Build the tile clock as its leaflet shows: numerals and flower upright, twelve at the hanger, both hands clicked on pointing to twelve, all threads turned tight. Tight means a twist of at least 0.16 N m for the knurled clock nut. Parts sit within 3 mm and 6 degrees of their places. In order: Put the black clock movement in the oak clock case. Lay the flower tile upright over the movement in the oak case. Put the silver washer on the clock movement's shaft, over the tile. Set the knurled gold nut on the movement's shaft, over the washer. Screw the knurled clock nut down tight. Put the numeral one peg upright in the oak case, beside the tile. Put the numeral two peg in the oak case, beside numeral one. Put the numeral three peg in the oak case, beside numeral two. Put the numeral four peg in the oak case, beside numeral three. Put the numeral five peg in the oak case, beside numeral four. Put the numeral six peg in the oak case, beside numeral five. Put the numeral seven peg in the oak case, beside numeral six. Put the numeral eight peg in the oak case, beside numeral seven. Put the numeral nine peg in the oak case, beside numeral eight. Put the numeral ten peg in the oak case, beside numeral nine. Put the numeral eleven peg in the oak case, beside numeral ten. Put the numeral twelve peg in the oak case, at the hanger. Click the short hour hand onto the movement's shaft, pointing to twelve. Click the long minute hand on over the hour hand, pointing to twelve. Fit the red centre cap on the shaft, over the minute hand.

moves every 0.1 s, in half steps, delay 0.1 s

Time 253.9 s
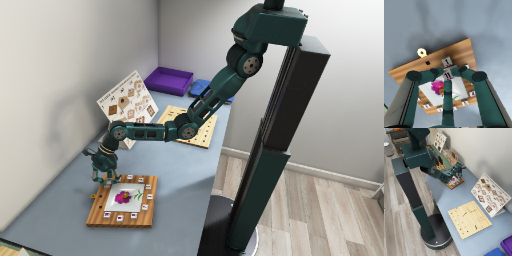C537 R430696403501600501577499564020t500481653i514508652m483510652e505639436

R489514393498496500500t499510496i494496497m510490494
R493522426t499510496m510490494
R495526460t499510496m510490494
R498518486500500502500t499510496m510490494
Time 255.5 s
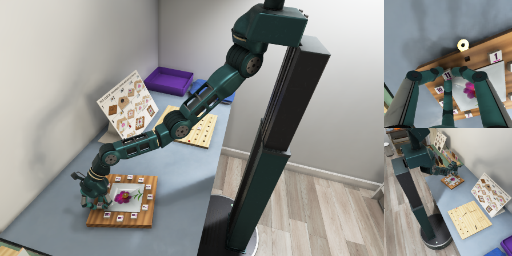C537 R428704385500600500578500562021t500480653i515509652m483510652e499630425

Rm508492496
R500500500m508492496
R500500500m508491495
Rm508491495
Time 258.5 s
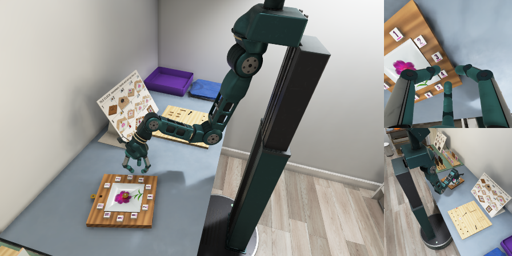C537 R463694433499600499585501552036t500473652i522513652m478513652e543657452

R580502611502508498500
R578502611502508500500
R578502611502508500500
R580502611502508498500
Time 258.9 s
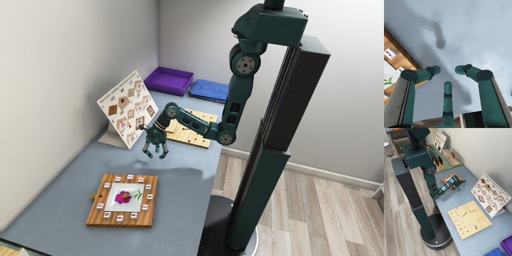C537 R480694457499600499588501547036t500473652i522513652m478513652e559657452

R578502611502508498500
R578502611502508498500
R578502611502508498500
R578502611502508498500
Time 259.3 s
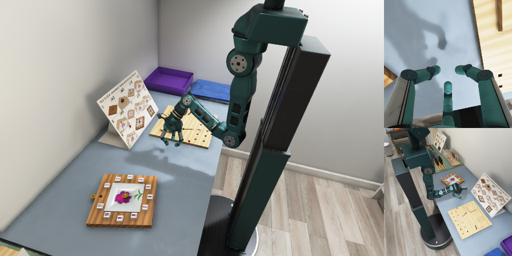C537 R497694481499600499591501541036t500473652i522513652m478513652e561657448

R579502613502508498500
R579502613502508498500
R581502613504510498500
R578504611506512499500
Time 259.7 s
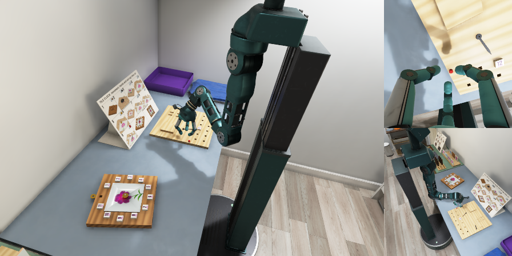C537 R515695505499600500593501536036t500473652i522513652m478513652e555658455

R573516604504508498500
R566530593498504496500
R544538563
R522542532
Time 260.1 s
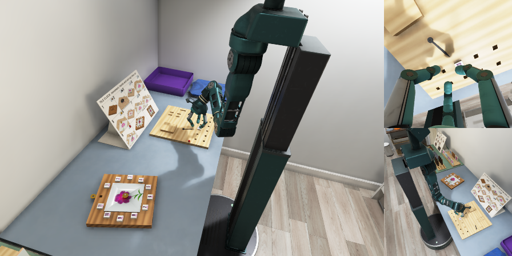C537 R530699526499600500595501531036t500473652i522513652m478513652e554656468

R507542511
R500536502
R500522500
hold
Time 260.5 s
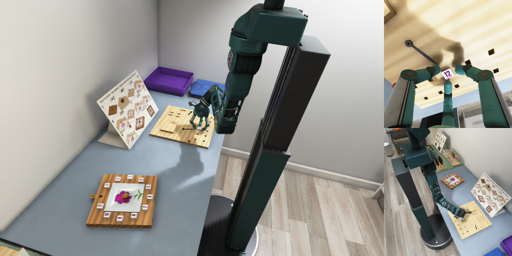C537 R531707528500600500595500531036t500473652i522513652m478513652e554656468

hold
Rt500504500i497498500m504498500
hold
Rt500505500i497498500
Rt500505500i496498500m504498500
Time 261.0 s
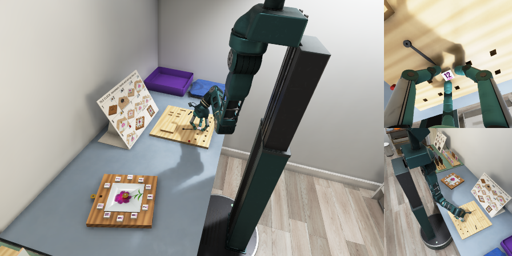C537 R531707528500600500595500531030t500476652i520512652m480511652e554656468

hold
Rt500505500i496498500m504498500
Rt500499500i496498500m504497500
Rt500499500m505497500
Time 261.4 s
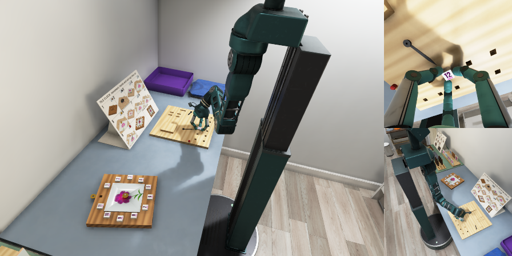C537 R532707528500600500595500531024t500480653i516510652m481511653e554656468

Rt500504499i498499499m504498499
Rt500509497i495497497m507496496
Rt500511496i491494495m511493494
Ri490494495
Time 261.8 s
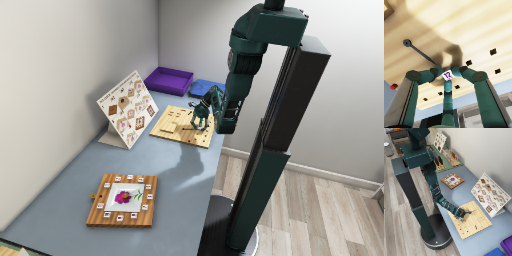C537 R531707528500600500595500531021t500481652i515509652m483510652e554656468

hold
Ri491495495
hold
hold
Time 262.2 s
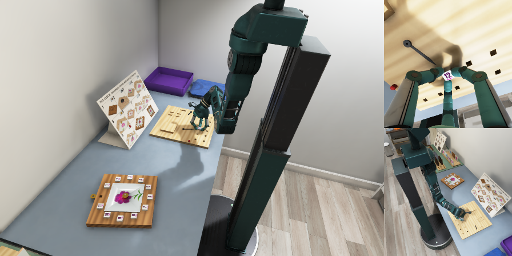C537 R531707528500600500595500531020t500481652i514508652m483510652e554656468

hold
hold
R498480500
R493458493
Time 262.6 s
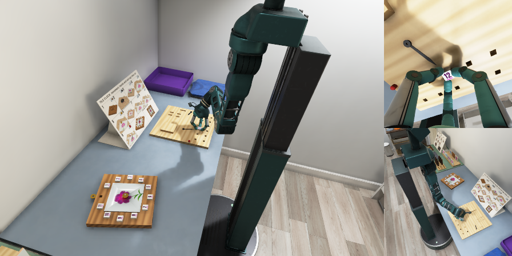C537 R531706528500600500595500531020t500481652i514508651m483510652e554656468

R472448465502500500500t500507497i496497498m507495497
R450452436i495496497m507495496
R431470412500496500500i495496497m507494496
R421488403498492500500t500508497i493495497m508494496
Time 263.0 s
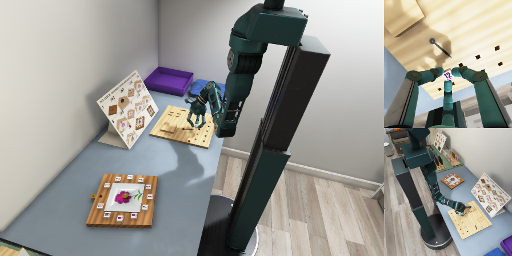C537 R521696516500600501595499532021t500481652i515508651m483510652e554657460

R417498399496492500500t500509496i492495496m509493495
R417500399498492502500i492494496m510493495
R417500399498494502500i492494496m510493495
R419500399498494502500i492494496m510493495
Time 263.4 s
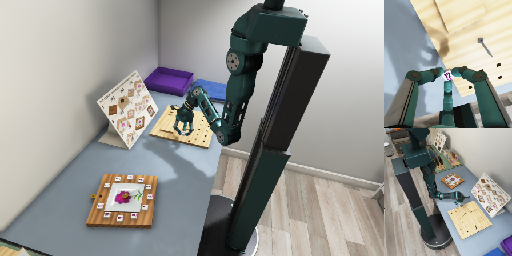C537 R503696494501600500593499537021t500481652i514508651m483510652e558657450

R417502399498494502500i492494496m510493495
R417502399498494502500i492494496m510493495
R417500399498494502500i492494496m510492495
R417500399498494502500i492494496m509492495
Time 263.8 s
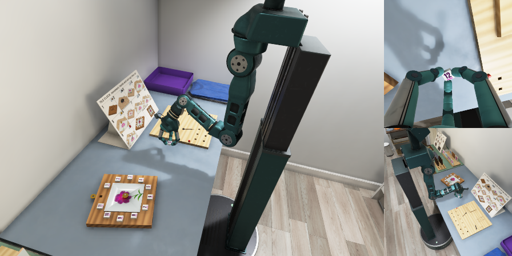C537 R485696472501600500591499542021t500481652i514508652m483510652e558658452

R415500400498494502500i492494496m509492495
R415502398498494502500i492494496m509492495
R415500398498494502500i492494496m509492495
R415500400498494502500i492494496m509492495
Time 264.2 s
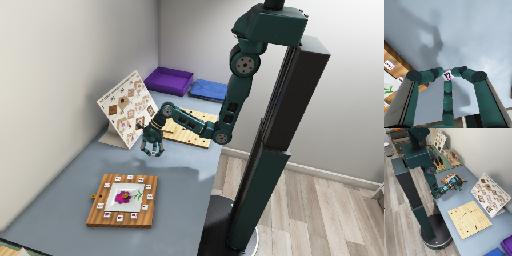C537 R467696449501600500589499546021t500481652i514508652m483510652e546657454

R415500400500494502500i492494496m509492495
R415500400500494502500i492494496m509492495
R415500400498494500500i492494496m509492495
R415500400498494500500i492494496m509492495
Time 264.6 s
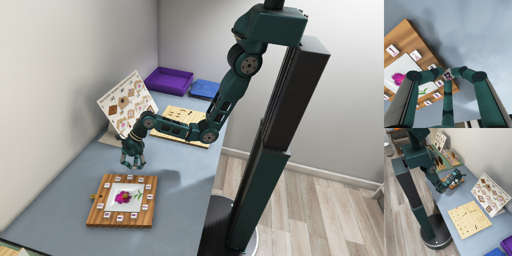C537 R449696427501600501587499550021t500481652i514508652m483510652e527652448

R415500400498494502500i492494496m509492495
R415500402i493494496m509492495
R422506409500496502500i493494496m509492495
R432514420500494502500i493494496m509492496
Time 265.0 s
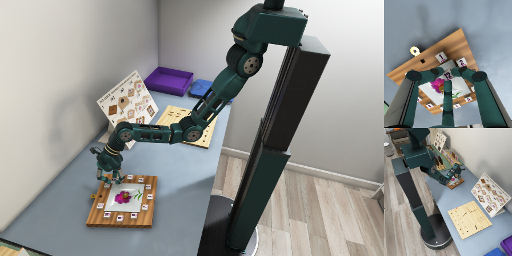C537 R431697406501600501585499553021t500481652i514508652m483510652e508641437

R451522446i493494496m509492496
R472524471i493494496m509492495
R489516489i493494496m509491495
Rt500510496i493494496m509491495
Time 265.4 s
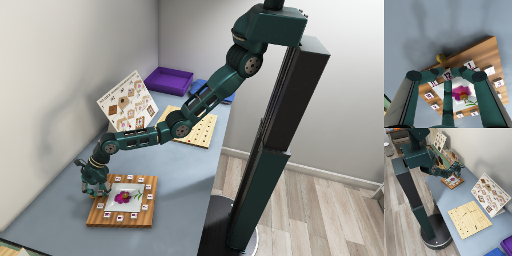C537 R424701397500600501584499555021t500481652i514508652m483510652e500633431

R498500502t500507497i496496498m505494497
Ri496496498m505494497
Ri496496498m506494497
R498504502i496496498m506493497
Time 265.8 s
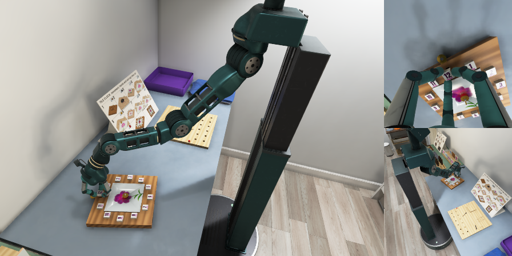C537 R424701398500600500584500555021t500481652i515509652m482510652e500633431

R500508502i496496498m506493497
R500516502498500500500i496496498m506493497
R500524500i496496497m506493496
R500518500i496496497m506493496
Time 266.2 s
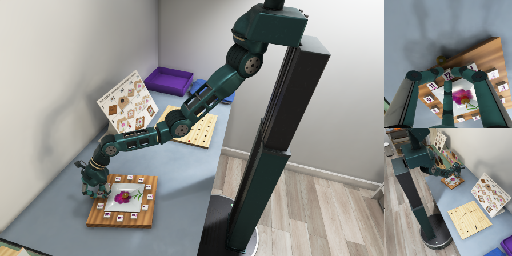C537 R424705398500600499584500554021t500481652i515509652m482510652e499632431

R500506500i496496498m506493497
Ri496496498m506493497
Rt500508496i495495497m507493496
Rt500505498i497497498m504495498
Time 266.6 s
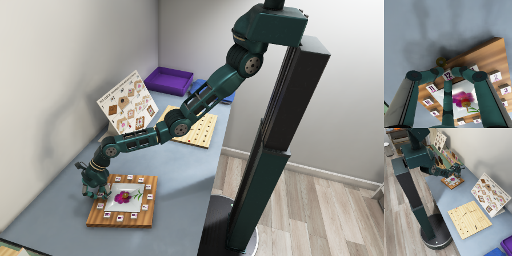C537 R424705398500600499584501554021t500481652i515509652m482510652e499632431

Rt500502499i499499499m501498499
R500500500t500499500i501500500m499500500
Rt500499500i501501500m499501500
R500498500t500498500i502501500m498501500
Rt500498500i502501500m498501500
R500494500t500495500i505503500m496502500
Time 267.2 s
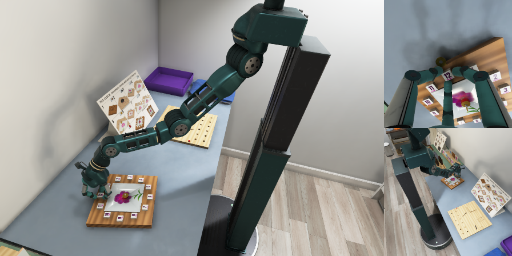C537 R424705398500600499584500554026t500478652i517510652m480511652e499632431

R500482500i505503500
R500470500i504502501m498501500
R500464500
R500464500
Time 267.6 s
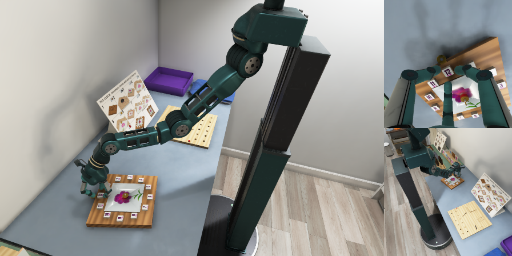C537 R424699398500600499584501555035t500474652i522513652m477513652e500634432

R500478500i501500500
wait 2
Rt500499500
Rt500491503i507504503m493504503
Rt500474505i524514505m477514505
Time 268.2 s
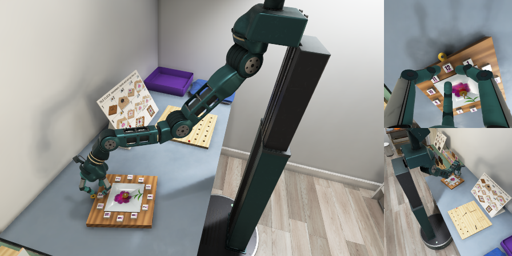C537 R424697398500600499584500554037t500473653i523513653m477513652e500634432

Rt500454502i539523502m461522502
Rt500454497i541524497m459524497
Ri528516495m471517495
Rt500487496m486508496
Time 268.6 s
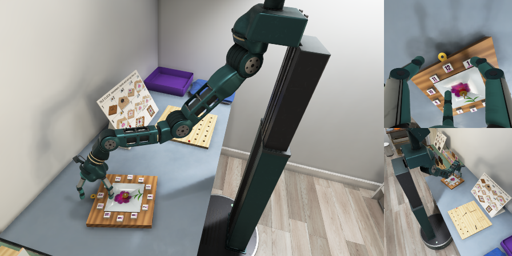C537 R424697398500600499584500554134t500423655i565537656m436537655e500634432

hold
Rt500498499
hold
R502498504t500506501i498499500m502499500
